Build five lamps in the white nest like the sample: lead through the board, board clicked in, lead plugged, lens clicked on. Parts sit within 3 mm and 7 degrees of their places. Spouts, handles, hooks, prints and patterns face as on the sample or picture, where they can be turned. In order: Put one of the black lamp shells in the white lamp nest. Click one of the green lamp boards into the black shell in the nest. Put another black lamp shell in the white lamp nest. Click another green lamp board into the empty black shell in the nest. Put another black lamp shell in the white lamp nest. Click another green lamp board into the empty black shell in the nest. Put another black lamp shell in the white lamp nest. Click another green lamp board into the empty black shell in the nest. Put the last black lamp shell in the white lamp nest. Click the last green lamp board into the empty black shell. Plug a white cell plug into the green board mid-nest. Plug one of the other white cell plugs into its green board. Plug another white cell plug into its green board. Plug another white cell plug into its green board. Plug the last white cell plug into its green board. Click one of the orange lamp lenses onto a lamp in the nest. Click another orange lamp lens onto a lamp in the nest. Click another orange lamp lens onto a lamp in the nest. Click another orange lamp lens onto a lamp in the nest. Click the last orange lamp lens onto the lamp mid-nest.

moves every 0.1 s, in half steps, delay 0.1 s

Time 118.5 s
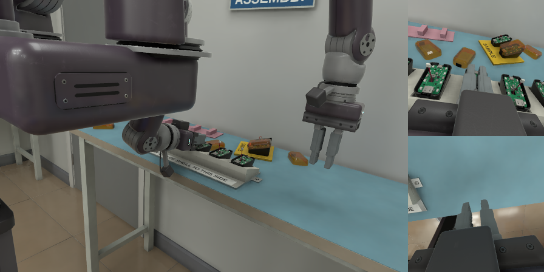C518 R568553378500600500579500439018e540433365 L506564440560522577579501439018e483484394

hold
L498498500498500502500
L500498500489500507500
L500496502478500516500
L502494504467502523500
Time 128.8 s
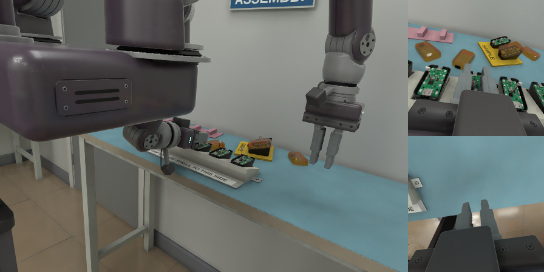C518 R568553378500600500579500439018e540433365 L506562440560522577579500439018e485482394

L500498502485500512500
L502496504474500519500
L502494504467502525500
L500494504461506524500
L500496504456508518500
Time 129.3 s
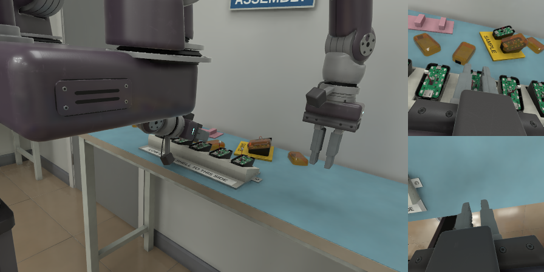C518 R568553378500600500579500439018e540433365 L507562440556542571579500438018e485470398

L499496506455510511500
L499496506453512509500
L500498504455512509500
L502496504454512513500
L500498504458510522500
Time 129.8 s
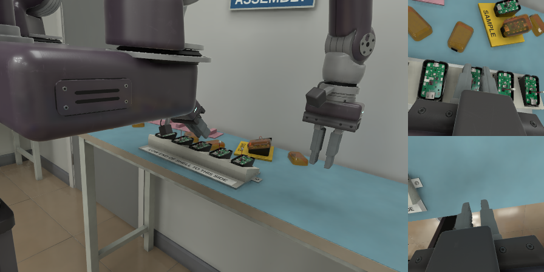C518 R568553379500600500579500439018e540433365 L507562441554575539573481435018e476448420

L500496504465506530500
L500496502470502539500
L500496502475500544500
L502496502477500546500
L502496500479500544500
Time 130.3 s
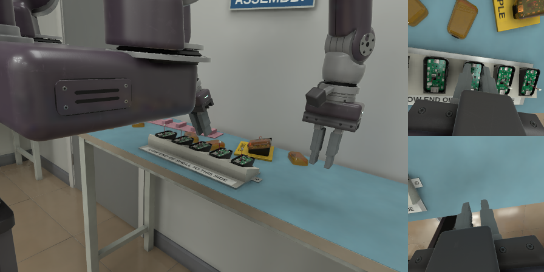C518 R568553378500600500579500439018e540433365 L507561442527595513577487438018e473440426

L500498502477500544500
L498498502474500541500
L496498498474500534500
L496498498478500522500
L496498498485500510500
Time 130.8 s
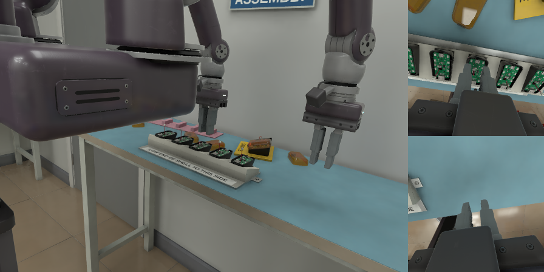C518 R568553379500600500579500439018e540433365 L508561442494600494579501439018e477445429

hold
L496498500498500500500
hold
hold
L498498500511500493500
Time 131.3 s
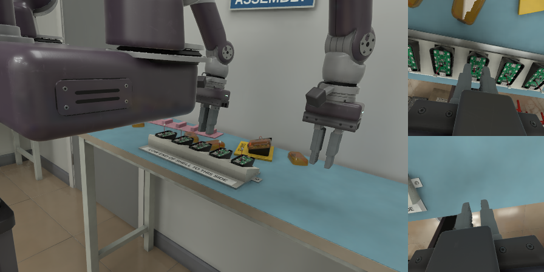C518 R568553378500600500579500439018e540433365 L508561442489599487579500439018e478447431

L496496498524500484500
L496492496527500473500
L494490495524500462500
L494490497523500456500
L494492497523500454500
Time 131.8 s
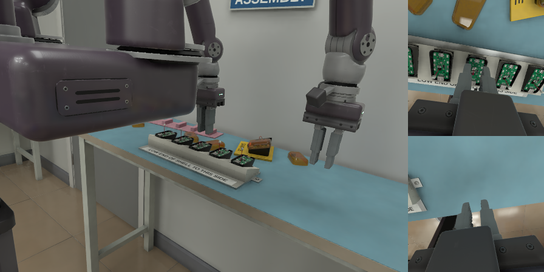C518 R568553378500600500579500439018e540433365 L507560442508600504579496438018e474440426

L494492497521500452500e488496495
L494492497523500454500e498508498
L497492494526498459500
L496492496532496465500
L496490498529496475500
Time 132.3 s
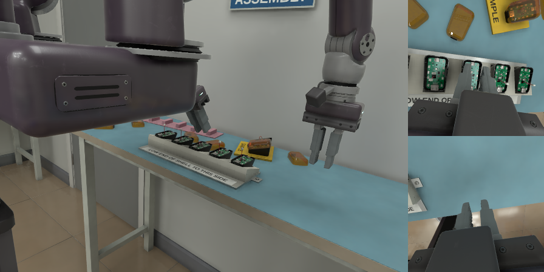C518 R568553379500600500579500439018e541433365 L506558441546586524574478436018e472440423

L494494497522496486500
L496496500513498493500
hold
hold
hold
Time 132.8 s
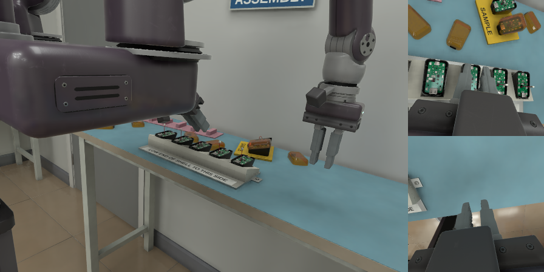C518 R568553378500600500579500439018e541433365 L506557440555574538573480434018e475445419

L500504500489502505497
L500512500479504510500
L500516500474504519500
L498518500473504525500
L498514500479502524500
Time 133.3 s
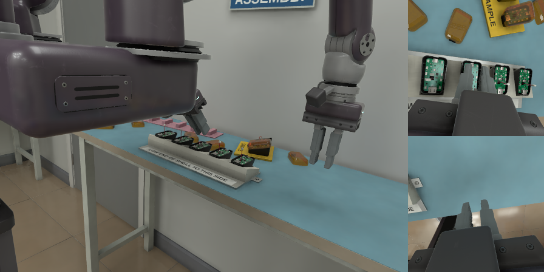C518 R568553379500600500579500439018e541433365 L506561440546586523574478436015e473442424

L498510500488500519500
L498502500495500510500
hold
L498498500
hold
hold
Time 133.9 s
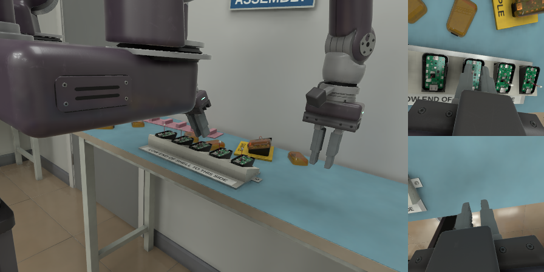C518 R568553378500600500579500439018e541433365 L506562440538591518575481437015e473441425

L498504500
L498508500
L498510500
L498510498
hold
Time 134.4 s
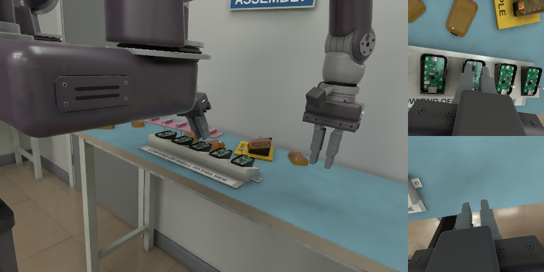C518 R568553378500600500579500439018e541433365 L507564440538591518575481437015e474443425

hold
hold
L498498500498500500485
hold
L496498502500500500500
hold
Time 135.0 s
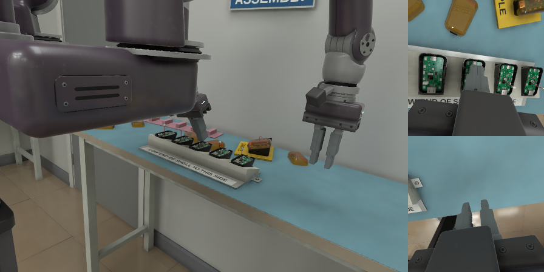C518 R568553378500600500579500439018e541433365 L507565440538591517575480437000e474443425

hold
hold
L498500498500500500515
hold
L498498500
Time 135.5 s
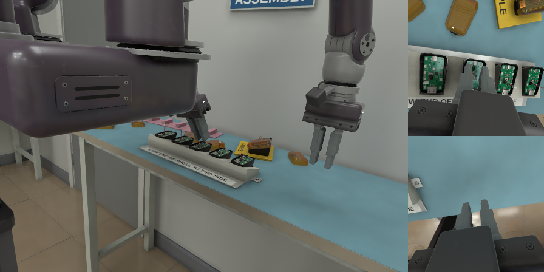C518 R568553378500600500579500439018e541433365 L507565440538591517575481437015e474443425

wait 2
L498500500
hold
L498500500
L498500500500500500485
hold
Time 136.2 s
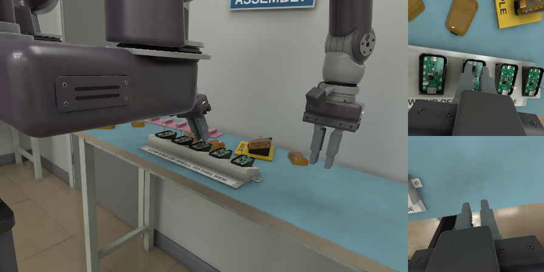C518 R568553378500600500579500439018e541433365 L507565440538591517575481437012e474444425

L498498500
hold
hold
hold
hold
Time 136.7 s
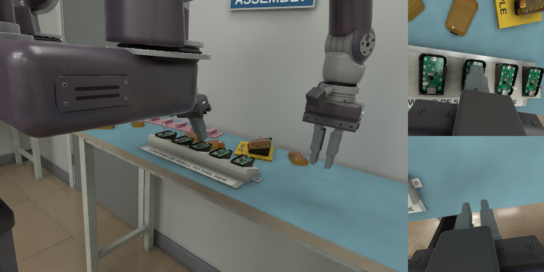C518 R568553378500600500579500439018e541433365 L507565440538591517575481437000e475444425

L498500502497500508510
L498502504492500517500
L499504506492500519500
L498502504492500515500
L498500502495500510500
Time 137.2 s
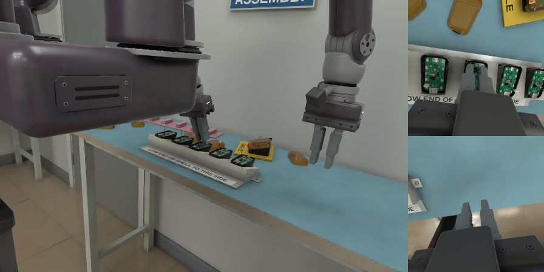C518 R568553378500600500579500439018e541433365 L507566441528595513577486438010e475443426

hold
hold
hold
L498502500
L498508500
L498510498
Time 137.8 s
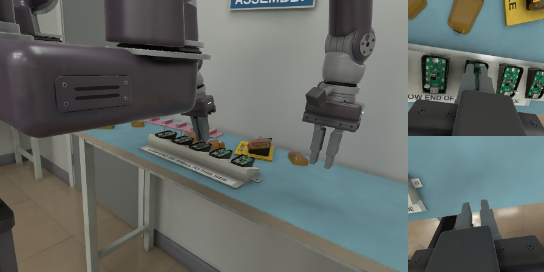C518 R568553378500600500579500439018e541433365 L507566441525596512577488438010e476444427

L498508498
hold
hold
L496498500500500500490
hold
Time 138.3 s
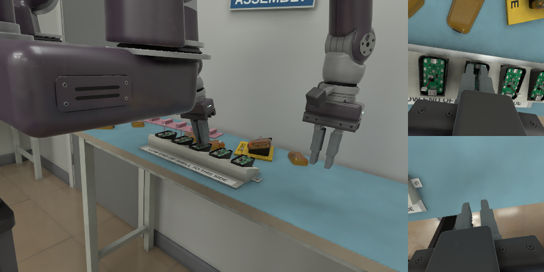C518 R568553378500600500579500439018e541433365 L507568441525596512577488438010e476445427

L498498500
hold
hold
hold
L496494500497500508500
L496492498492500517500
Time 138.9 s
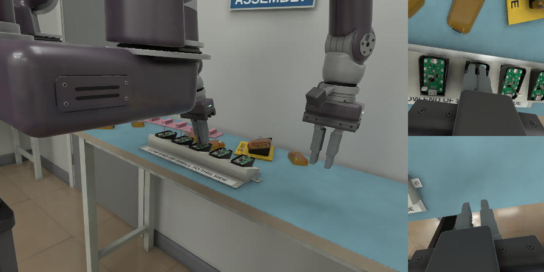C518 R568553378500600500579500439018e541433365 L507568441524596511577488438005e476445427

L494492495487500525500
L493494493487500531500
L493494493489500527500
L494496495492500517500
hold
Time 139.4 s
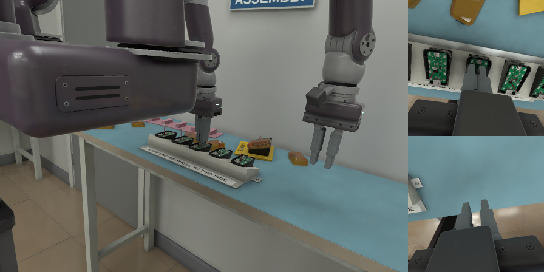C518 R568553379500600500579500439018e541433365 L506567440502600502579499439005e478445427

hold
hold
L496504500
L498510500
L498508500
hold
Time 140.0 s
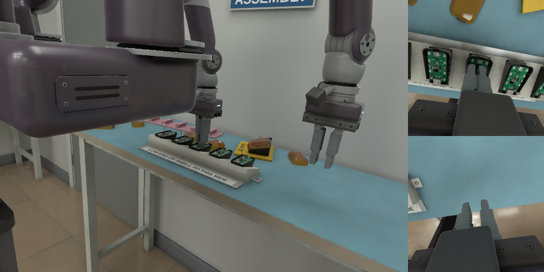C518 R568553378500600500579500439018e541433365 L506568440500600500579500439005e479447427

hold
hold
L496500500500500500510
L496500500500500500506
L498498500
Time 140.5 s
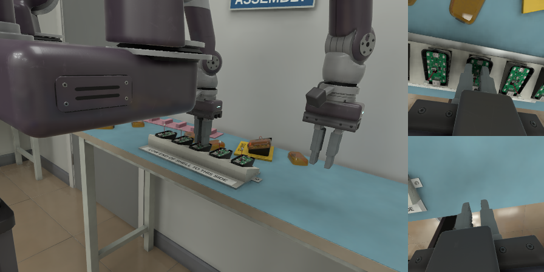C518 R568553378500600500579500439018e541433365 L505568440500600500579500439013e479447427

L496492496
L495488493
L494490495
hold
hold
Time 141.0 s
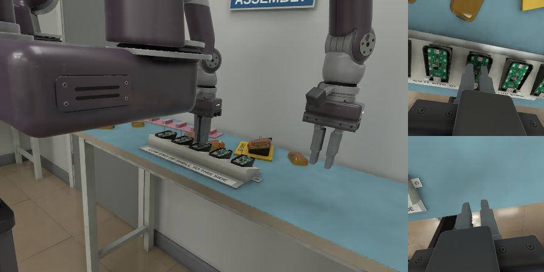C518 R568553378500600500579500439018e541433365 L505567439500600501579500439011e478446427

hold
L498500500
hold
L498500500
L498500500500500500489
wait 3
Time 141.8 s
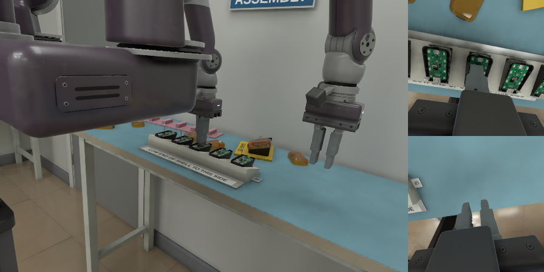C518 R568553378500600500579500439018e541433365 L505567439500600500579500439000e479446427

hold
L498504500
L498508500
L498512500
L496518500
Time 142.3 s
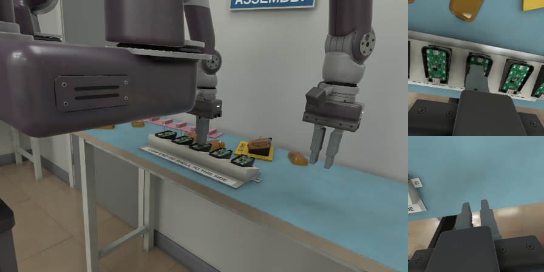C518 R568553378500600500579500439018e541433365 L505568439500600501579500439000e479447427

L496522500
L498526500
hold
hold
hold
L496518500
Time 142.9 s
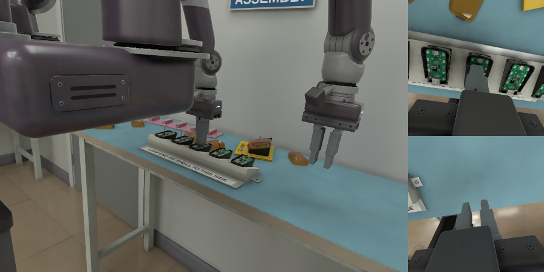C518 R568553378500600500579500439018e541433365 L505568439500600501579500439000e479447427

L496512500
L498506500
L498502500
hold
L498502500500498498522
